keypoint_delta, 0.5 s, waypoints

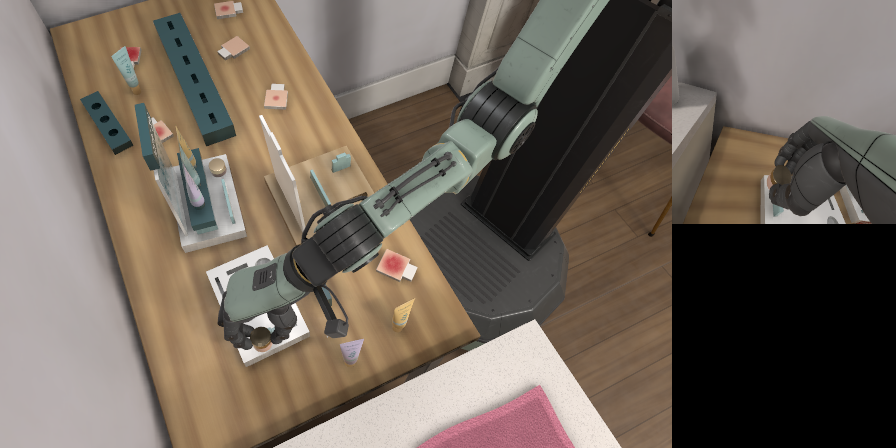R -116 807 247, -4 98 -18, -100 -4 1, 25, tips 19 33 149, 31 77 150, 8 77 150, -13 51 67. Base. Camera 934, 0 88 48, 100 0 0

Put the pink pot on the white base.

R496507596463499498500500528t501512497i499495499m500493498r500500500
